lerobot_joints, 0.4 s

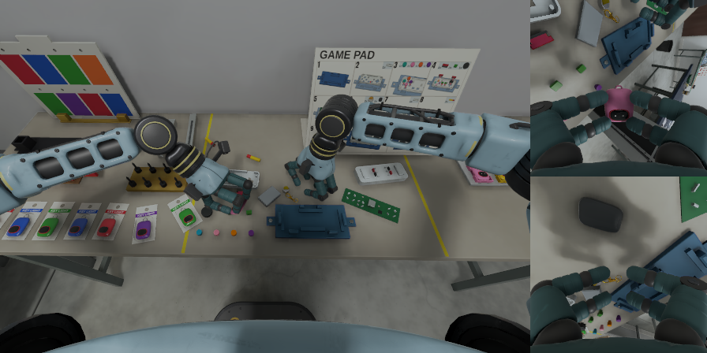R joints 82 40 -97 103 91 -76 -158, 429 -105 814, -11 13 -98, -77 -64 0, 17, tips 19 -17 109, 19 16 109, -19 17 109, -19 -17 109. L joints 66 55 -80 117 113 -63 116, 341 49 877, -30 -64 -71, -30 -64 71, 22, tips 18 19 107, 19 -19 107, -19 -17 106, -19 17 106. Torso joints 636. Base. Head 0 56. Camera 125 0 1324, 56 0 -83, 0 -100 0
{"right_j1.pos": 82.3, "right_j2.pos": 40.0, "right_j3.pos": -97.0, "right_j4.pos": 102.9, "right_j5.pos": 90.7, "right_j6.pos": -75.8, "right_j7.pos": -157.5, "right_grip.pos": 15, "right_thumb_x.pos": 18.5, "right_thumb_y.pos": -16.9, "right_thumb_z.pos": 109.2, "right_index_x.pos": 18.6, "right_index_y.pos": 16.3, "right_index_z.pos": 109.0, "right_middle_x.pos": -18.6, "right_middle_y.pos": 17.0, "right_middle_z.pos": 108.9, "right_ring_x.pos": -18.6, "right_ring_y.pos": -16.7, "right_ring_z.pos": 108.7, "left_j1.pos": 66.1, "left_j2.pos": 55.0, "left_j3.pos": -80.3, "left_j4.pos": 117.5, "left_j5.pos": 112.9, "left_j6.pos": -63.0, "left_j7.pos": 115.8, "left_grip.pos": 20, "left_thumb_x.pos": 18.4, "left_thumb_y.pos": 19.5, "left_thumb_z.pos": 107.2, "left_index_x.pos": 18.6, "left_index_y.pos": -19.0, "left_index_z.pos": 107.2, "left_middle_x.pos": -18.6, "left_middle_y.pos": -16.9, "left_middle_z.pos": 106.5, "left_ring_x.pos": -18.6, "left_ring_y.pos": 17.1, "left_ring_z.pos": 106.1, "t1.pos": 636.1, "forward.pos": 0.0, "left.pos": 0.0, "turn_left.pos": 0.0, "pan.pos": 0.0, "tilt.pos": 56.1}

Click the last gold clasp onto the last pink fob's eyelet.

{"right_j1.pos": 82.1, "right_j2.pos": 37.9, "right_j3.pos": -96.8, "right_j4.pos": 100.1, "right_j5.pos": 93.3, "right_j6.pos": -78.9, "right_j7.pos": -145.2, "right_grip.pos": 15, "right_thumb_x.pos": 18.5, "right_thumb_y.pos": -16.8, "right_thumb_z.pos": 109.4, "right_index_x.pos": 18.6, "right_index_y.pos": 16.9, "right_index_z.pos": 108.9, "right_middle_x.pos": -18.6, "right_middle_y.pos": 16.9, "right_middle_z.pos": 108.9, "right_ring_x.pos": -18.6, "right_ring_y.pos": -16.9, "right_ring_z.pos": 109.2, "left_j1.pos": 66.1, "left_j2.pos": 55.0, "left_j3.pos": -80.3, "left_j4.pos": 117.5, "left_j5.pos": 112.9, "left_j6.pos": -63.0, "left_j7.pos": 115.8, "left_grip.pos": 7, "left_thumb_x.pos": 18.4, "left_thumb_y.pos": 8.6, "left_thumb_z.pos": 99.4, "left_index_x.pos": 18.6, "left_index_y.pos": -2.5, "left_index_z.pos": 94.4, "left_middle_x.pos": -18.6, "left_middle_y.pos": -2.2, "left_middle_z.pos": 94.6, "left_ring_x.pos": -18.6, "left_ring_y.pos": 2.9, "left_ring_z.pos": 95.2, "t1.pos": 636.1, "forward.pos": 0.0, "left.pos": 0.0, "turn_left.pos": 0.0, "pan.pos": -0.1, "tilt.pos": 56.0}
